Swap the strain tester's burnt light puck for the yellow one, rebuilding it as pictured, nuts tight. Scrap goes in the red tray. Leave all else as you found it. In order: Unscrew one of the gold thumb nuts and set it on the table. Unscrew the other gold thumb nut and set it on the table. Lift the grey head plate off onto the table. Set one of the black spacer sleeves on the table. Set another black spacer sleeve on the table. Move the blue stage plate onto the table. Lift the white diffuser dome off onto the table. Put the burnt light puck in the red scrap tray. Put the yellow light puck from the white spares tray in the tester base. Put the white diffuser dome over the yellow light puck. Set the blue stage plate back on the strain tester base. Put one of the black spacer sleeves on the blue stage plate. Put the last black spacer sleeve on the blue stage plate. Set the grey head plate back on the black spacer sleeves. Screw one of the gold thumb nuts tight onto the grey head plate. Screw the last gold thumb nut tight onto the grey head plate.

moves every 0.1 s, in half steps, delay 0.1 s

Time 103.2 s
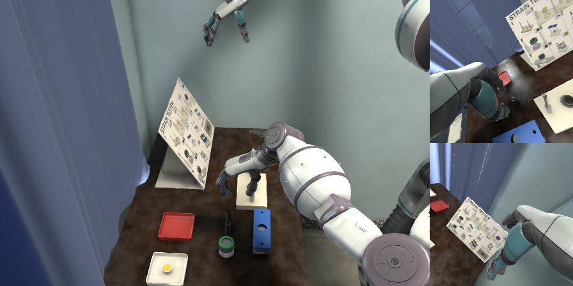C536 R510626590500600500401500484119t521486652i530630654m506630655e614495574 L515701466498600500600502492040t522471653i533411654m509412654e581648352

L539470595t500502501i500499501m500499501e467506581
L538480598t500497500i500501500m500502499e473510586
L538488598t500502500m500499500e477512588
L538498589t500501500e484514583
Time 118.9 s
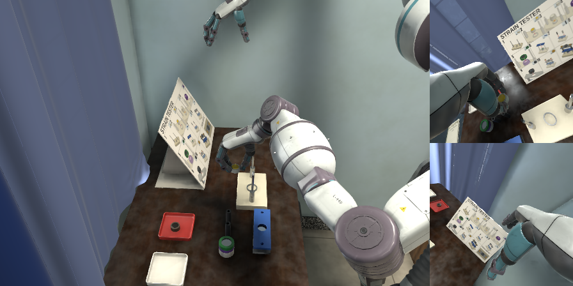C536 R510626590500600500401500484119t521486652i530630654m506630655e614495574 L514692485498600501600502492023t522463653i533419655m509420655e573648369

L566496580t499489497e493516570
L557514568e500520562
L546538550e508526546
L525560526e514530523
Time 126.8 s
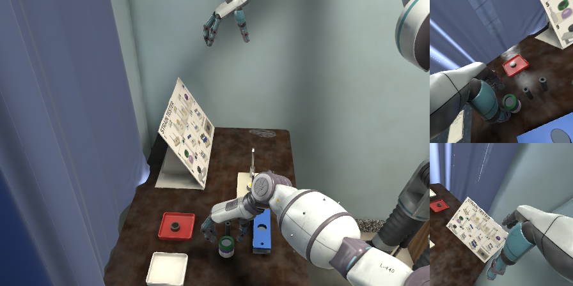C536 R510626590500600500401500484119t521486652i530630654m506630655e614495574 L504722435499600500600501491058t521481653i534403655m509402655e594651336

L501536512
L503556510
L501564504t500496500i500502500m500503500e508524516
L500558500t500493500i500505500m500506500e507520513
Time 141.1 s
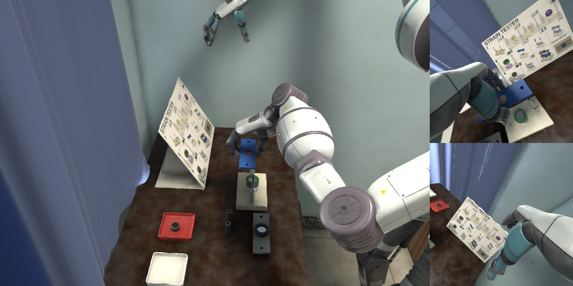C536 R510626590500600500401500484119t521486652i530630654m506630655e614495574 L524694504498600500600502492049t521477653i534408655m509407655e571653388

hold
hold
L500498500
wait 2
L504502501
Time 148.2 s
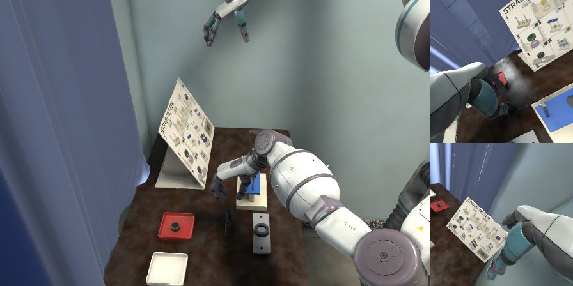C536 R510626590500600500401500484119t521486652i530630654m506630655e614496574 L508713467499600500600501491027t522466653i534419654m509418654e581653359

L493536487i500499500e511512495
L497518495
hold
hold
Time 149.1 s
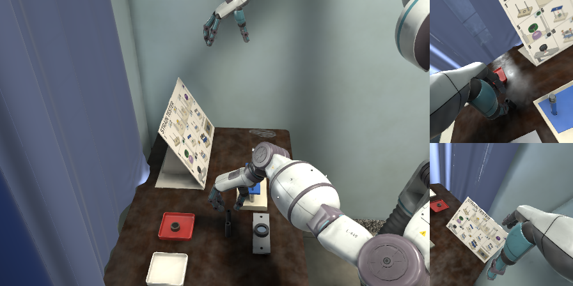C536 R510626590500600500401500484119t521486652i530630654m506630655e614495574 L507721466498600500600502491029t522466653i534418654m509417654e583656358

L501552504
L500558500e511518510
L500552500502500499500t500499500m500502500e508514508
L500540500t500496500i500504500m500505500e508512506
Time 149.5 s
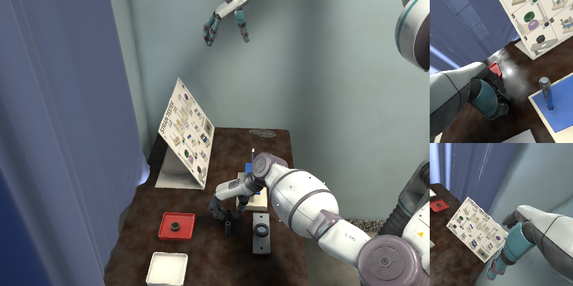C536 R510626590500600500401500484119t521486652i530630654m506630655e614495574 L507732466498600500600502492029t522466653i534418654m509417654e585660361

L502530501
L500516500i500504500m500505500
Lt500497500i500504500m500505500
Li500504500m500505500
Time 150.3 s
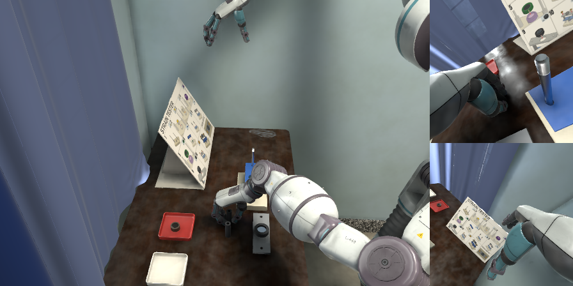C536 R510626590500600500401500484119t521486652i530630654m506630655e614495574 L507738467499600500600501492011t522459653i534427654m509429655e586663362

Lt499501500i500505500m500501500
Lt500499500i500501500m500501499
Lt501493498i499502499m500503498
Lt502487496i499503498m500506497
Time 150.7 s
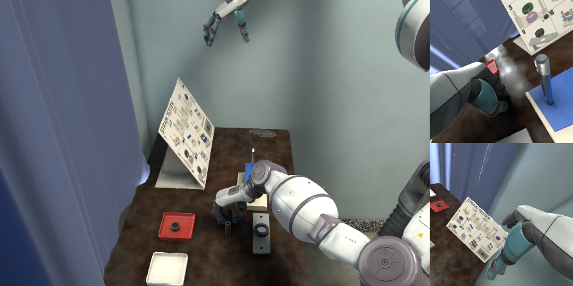C536 R510626590500600500401500484119t521486652i530630654m506630655e614495574 L507738467499600500600501492009t521460653i534430655m509431655e586663362

Lt501490497i499503499m500505498
Lt501491498i499504499
L500498500
L500484500
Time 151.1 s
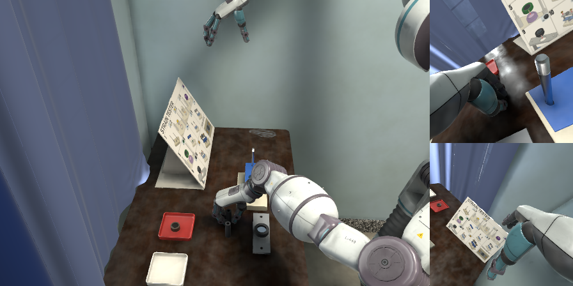C536 R510626590500600500401500484119t521486652i530630654m506630655e614495574 L507738467499600500600501492007t522457653i533429655m509431654e586663362

L500466500
L503444503
L510430508e483474490
L516414514t501491497i499505498m499505498e478468493
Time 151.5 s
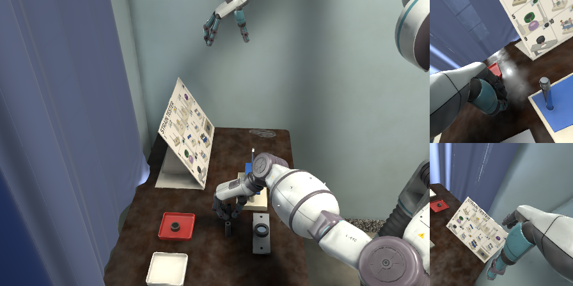C536 R510626590500600500401500484119t521486652i530630654m506630655e614495574 L507729467498600501600502492007t522457653i533429655m509431654e586661361

L521404519t501489497m499506498e477468498
L524400523t501488496i499506497m499507497e476470502
L527400524t501487496i499506498e475470507
L537408532e475474515
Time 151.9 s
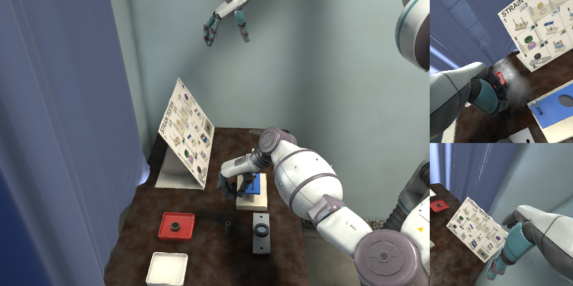C536 R510626590500600500401500484119t521486652i530630654m506630655e614495574 L512708471498600501600502492006t522457653i533429654m509432655e581654359

L548418541e476482527
L556442548e480494536
L556464550e484502541
L546482542e489506536
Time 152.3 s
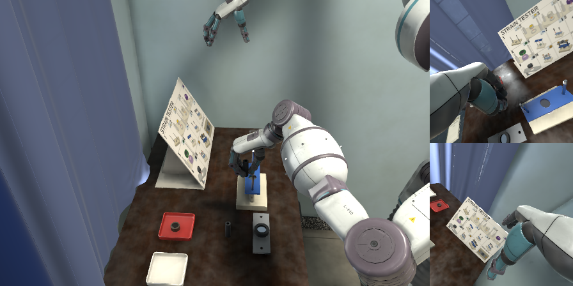C536 R510626590500600500401500484119t521486652i530630654m506630655e614495574 L522693480498600501600502492006t522457653i533429654m509432655e577651364

L532492527e494506526
L516498514t501490497i499505498m500505497e498502515
L505500505t500492498m500504498
hold
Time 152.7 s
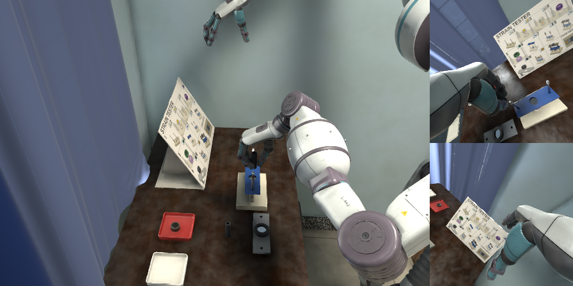C536 R510626590500600500401500484119t521486652i530630654m506630655e614495574 L528691485498600500600502492006t522457653i533429654m509432654e575652369

Li499504499
hold
hold
hold
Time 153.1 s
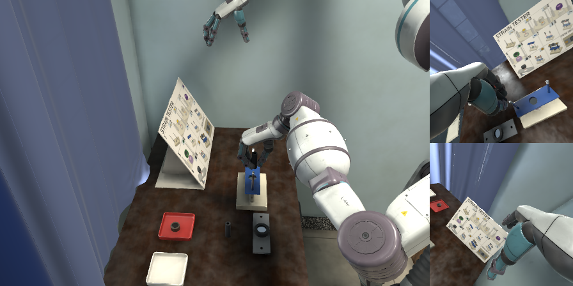C536 R510626590500600500401500484119t521486652i530630654m506630655e614495574 L528691485499600500600501492007t522457653i533429654m509432654e575652369

L500502500
L501506502
L499510504
L500510506
L500510506
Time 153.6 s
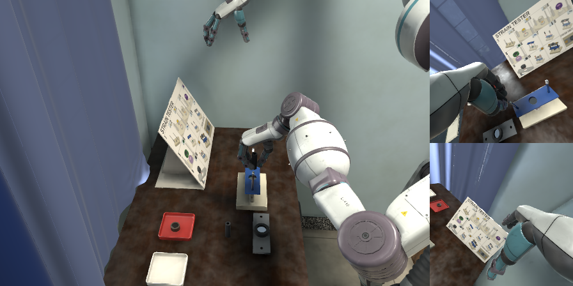C536 R510626590500600500401500484119t521486652i530630654m506630655e614495574 L528692486499600500600501492007t522457653i533429655m509432654e575652370

L499510504
L499510504
L499510502
L499512502
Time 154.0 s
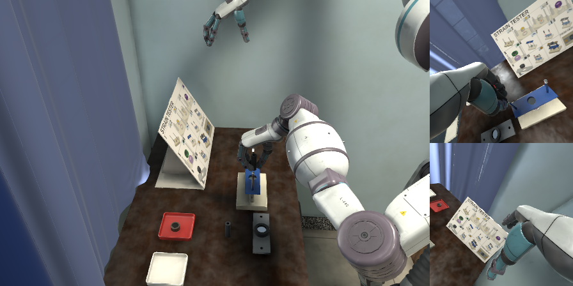C536 R510626590500600500401500484119t521486652i530630654m506630655e614495574 L528694487499600500600501492007t522457653i533429655m509432654e576653371

L500512500
L500510500
L500510500
L500510500
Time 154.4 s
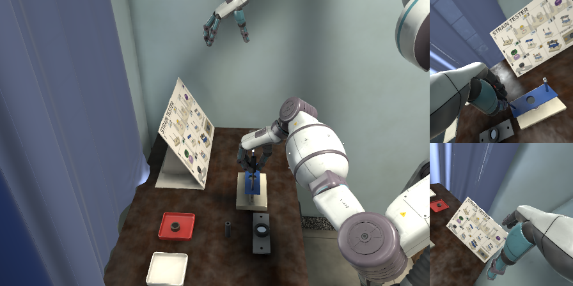C536 R510626590500600500401500484119t521486652i530630654m506630655e614495574 L527697487499600500600501492007t522457653i533429655m509432654e576655371

L500510500
L500510500
L500512500
L500510500
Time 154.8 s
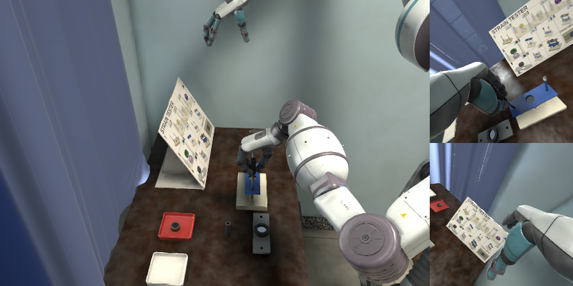C536 R510626590500600500401500484119t521486652i530630654m506630655e614495574 L527699487499600500600501492007t522457653i533429655m509432654e577656371

hold
hold
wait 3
L500516500e499500498
L500530500
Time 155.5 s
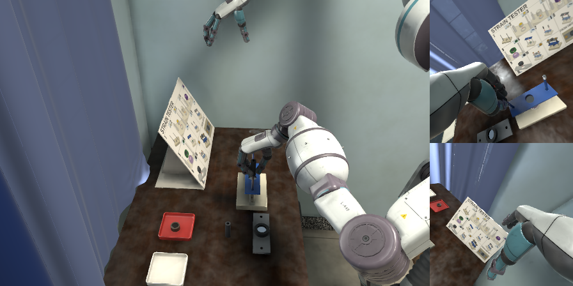C536 R510626590500600500401500484119t521486652i530630654m506630655e614495574 L527700487499600500600501492007t522457653i533429655m509432654e578656371

L500540500
L500542500
L500544500
L500544500e511512501
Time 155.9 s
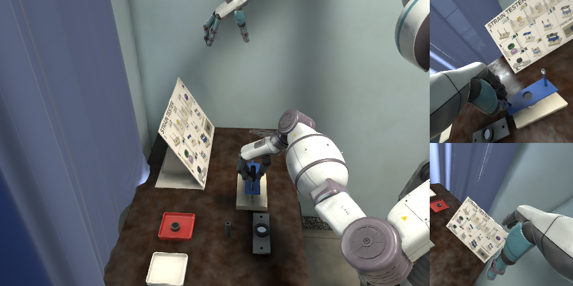C536 R510626590500600500401500484119t521486652i530630654m506630655e614495574 L527708487499600500600501492007t522458653i533429654m509432654e579659371

L500540500
L498532501t501493498i500503499m500503499
L500520500t500498500i500501500m500501500
L500508500t500501500i500499500m500499500
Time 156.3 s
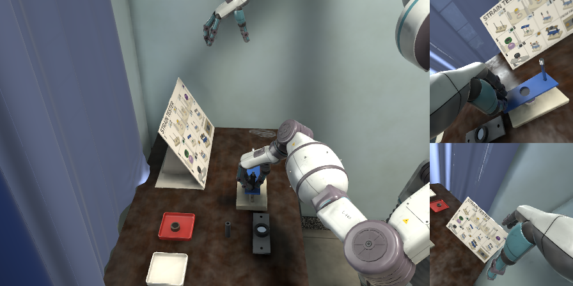C536 R510626590500600500401500484119t521486652i530630654m506630655e614495574 L527717487499600500600501492007t522458653i533429654m509432654e582661371

hold
Lt500501500i500499500m500499500
Li500498500m500499500
Lt500503500i500496500m500497500
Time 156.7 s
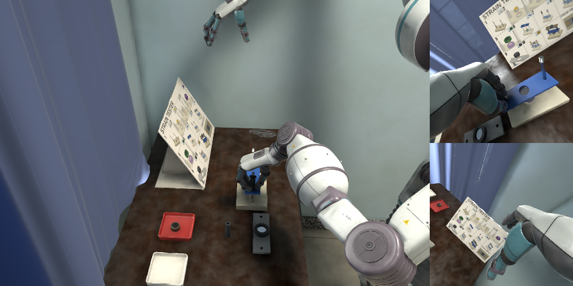C536 R510626590500600500401500484119t521486652i530630654m506630655e614495574 L527718487499600500600501492010t522459653i534428655m509430655e582662371

Lt500507500i500492500m500490500
Lt500510500i500490500m500486500
Lt500506500i500493500m500490500
Lt500502500
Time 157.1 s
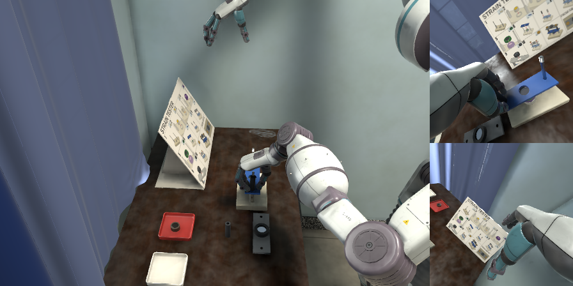C536 R510626590500600500401500484119t521486652i530630654m506630655e614495574 L527718487499600500600501492024t521466653i534421655m509422655e582662371

L500494500t500499500
L500478500
L500458500
L500440500e481474499
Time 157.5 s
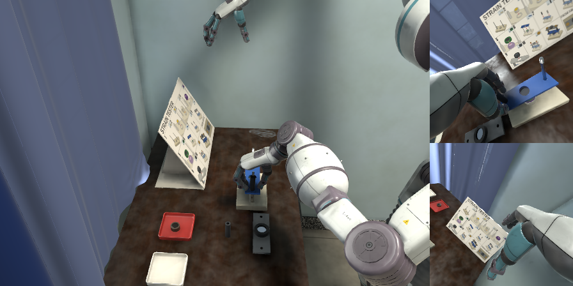C536 R510626590500600500401500484119t521486652i530630654m506630655e614495574 L527716487499600500600501492030t521468653i534417655m509417655e582661371

L500426500e475468498
L500418500e473466501
L496424491t500499500m500501500
L480440470
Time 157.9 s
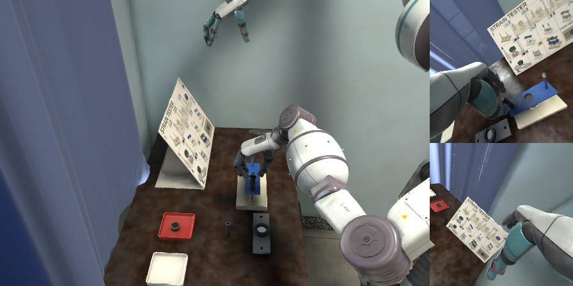C536 R510626590500600500401500484119t521486652i530630654m506630655e614495574 L527701487498600501600502492030t521467653i534417655m509417655e577656371

L466468447
L455504429
L451534424e519490439
L452556428
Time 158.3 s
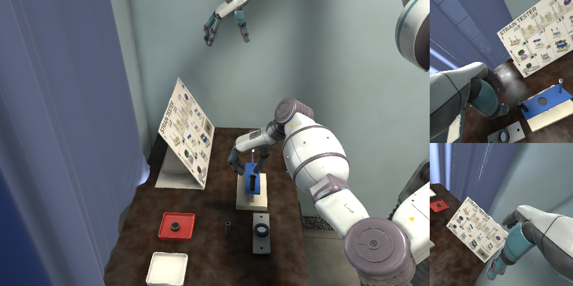C536 R510626590500600500401500484119t521486652i530630654m506630655e614495574 L521694477499600500600501492029t521467653i534417655m509418655e577651362

L456566435
L461572438
L462568442e526508466
L466560449e520504474
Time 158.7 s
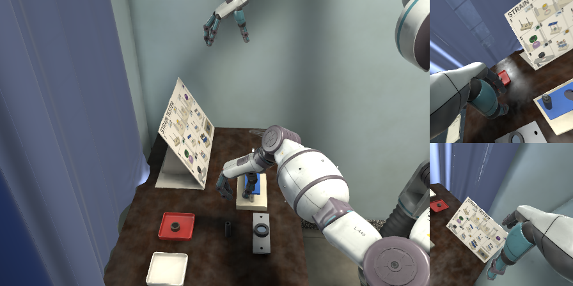C536 R510626590500600500401500484119t521486652i530630654m506630655e614495574 L512707462499600500600501492029t521466653i534417655m509418655e583652352

L472550458e517504479
L482540470
L489524480
L496508493
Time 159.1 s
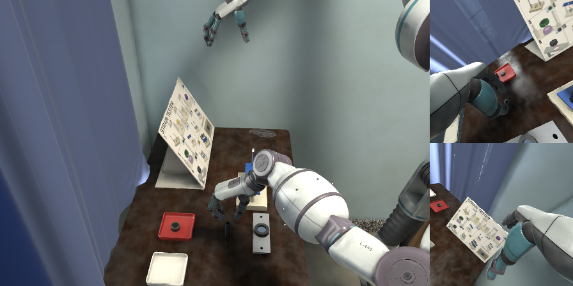C536 R510626590500600500401500484119t521486652i530630654m506630655e614495574 L506718453499600500600501492029t521466653i534417655m509418655e587653348

L499502498
L500500500
hold
hold
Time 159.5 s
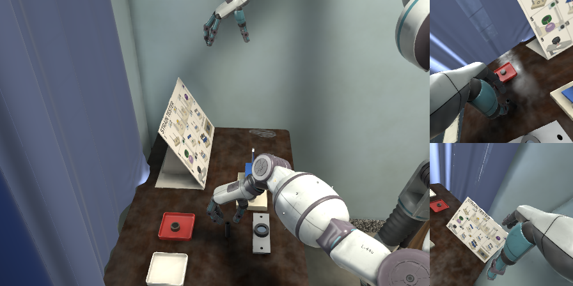C536 R510626590500600500401500484119t521486652i530630654m506630655e614495574 L505720451499600500600501492029t521466653i534417655m509418655e588654347

L502510506498500501500
L503524512
L503542510
L499554504
L500558500e509520510
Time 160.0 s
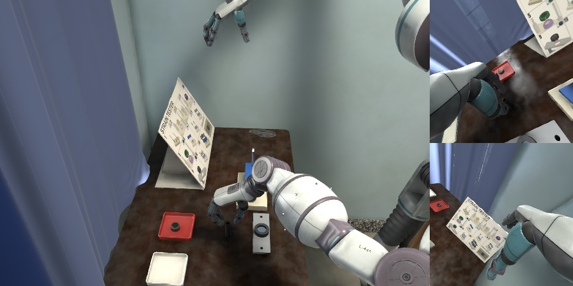C536 R510626590500600500401500484119t521486652i530630654m506630655e614495574 L506725453499600499600501492029t521466653i534417655m509418655e588656349

L500552500t500498500i500502500m500502500e508516508
L500540500t500495500i500505500m500505500e508514506
L502528501t500495500m500505500e508510506
L500514500t500495500i500505500m500505500e505506503
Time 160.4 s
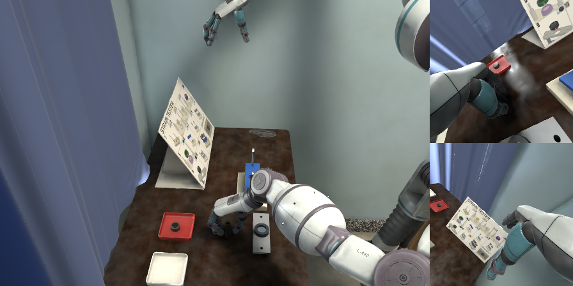C536 R510626590500600500401500484119t521486652i530630654m506630655e614495574 L506736453499600500600501492025t522465653i534419655m509420655e590660352

L498504501t500495500i500505500m500505500e502502499
Lt500495500i500505500m500505500e501502498
L499502498t500495500i500505500m500505500
Lt499500500i500505500m500501500
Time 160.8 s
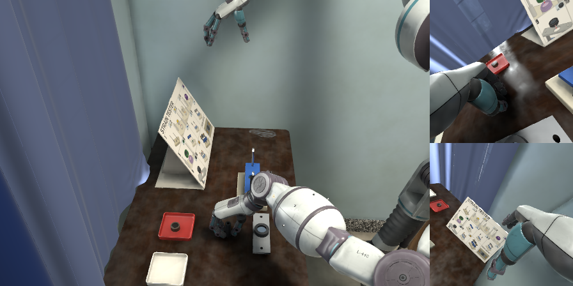C536 R510626590500600500401500484119t521486652i530630654m506630655e614496574 L506738453499600500600501491012t522459653i534426655m509426655e590661352

Lt500501500i500506500
Lt500494498i499502499m500503498
Lt502488496i499502498m500506497
L500498500t501491498i499500499m500503499
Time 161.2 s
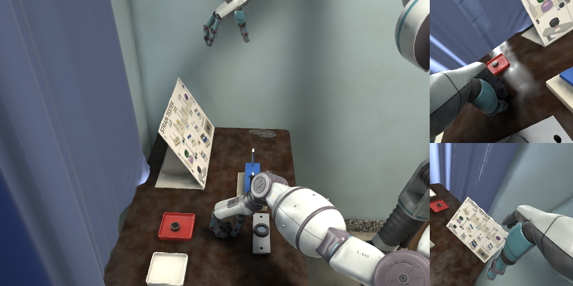C536 R510626590500600500401500484119t521486652i530630654m506630655e614495574 L505738453498600500600501492009t521459654i534430655m509428655e590661352

L500482500t501492498i500502499m500503499
L501464502t501492498i499504499m500504499
L505444511t501491497i499505498m500505498e488480493
L510430522e481476499
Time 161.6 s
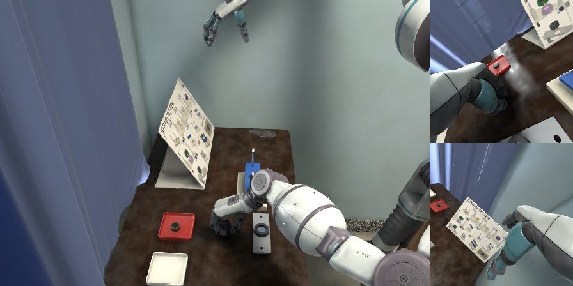C536 R510626590500600500401500484119t521486652i530630654m506630655e614495574 L506734453498600500600502492007t522456653i534428655m509428655e590660351

L513416536500500500500t501490497i499505498m499506497e475476508
L518412547t501488496i499505498m499507497e472478518
L520410553t501487496i499506498e467478525
L522410554e465476532
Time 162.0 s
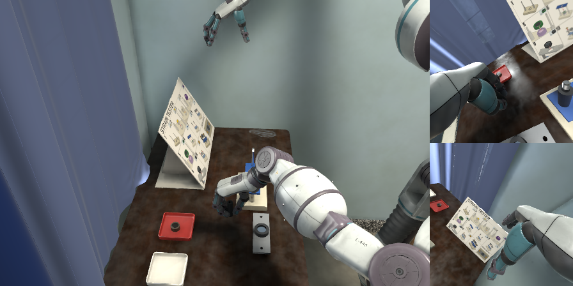C536 R510626590500600500401500484119t521486652i530630654m506630655e614495574 L508717460498600500600502492007t522456653i533429654m509429654e585655353

L524414560e463478541
L526422568e464482551
L531438581e465490565
L536454590e468496576
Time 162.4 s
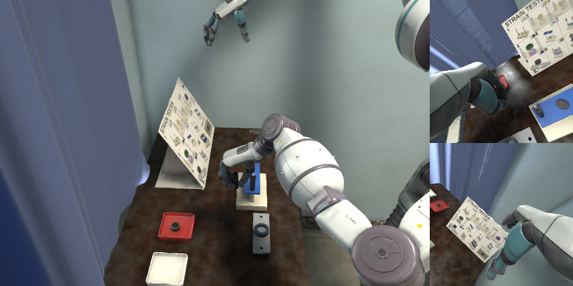C536 R510626590500600500401500484119t521486652i530630654m506630655e614495574 L513699473498600500600502492006t522455653i534429654m509429654e578651361

L538474598e473504586
L538490600e480510592
L540496599e485510593
L540494597e489508594
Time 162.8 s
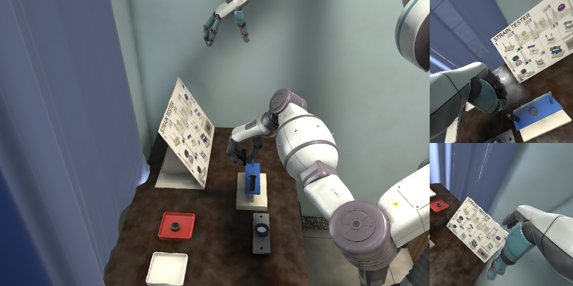C536 R510626590500600500401500484119t521486652i530630654m506630655e614495574 L521692494498600500600502492006t522455653i534429654m509429654e572651378

L538496589e491506587
L531498579e495504576
L523498558e496500557
L516498537e490486534
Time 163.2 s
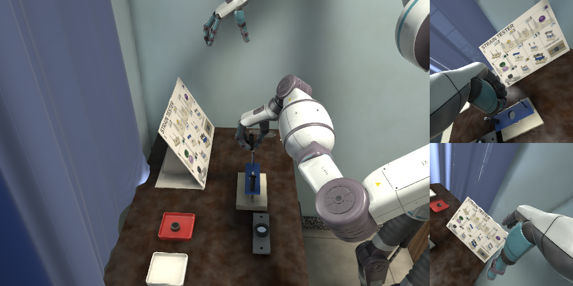C536 R510626590500600500401500484119t521486652i530630654m506630655e614495574 L528691513498600500600502492006t522455653i534429654m509429654e570653397

L506500517e489484515
Le495492503
hold
hold
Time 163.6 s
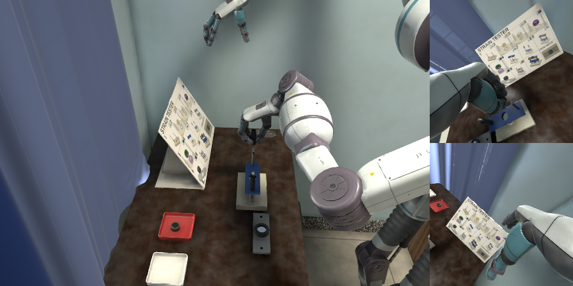C536 R510626590500600500401500484119t521486652i530630654m506630655e614495574 L530691518498600500600502492006t522455653i534429654m509429654e568650401

L500500500500498500500
hold
hold
hold
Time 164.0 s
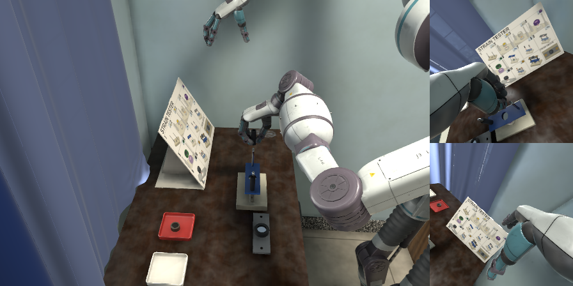C536 R510626590500600500401500484119t521486652i530630654m506630655e614495574 L530691518498600500600502493006t522455653i534429654m509429654e568651402

hold
L500502500
L501506504
L502510506
L502510506
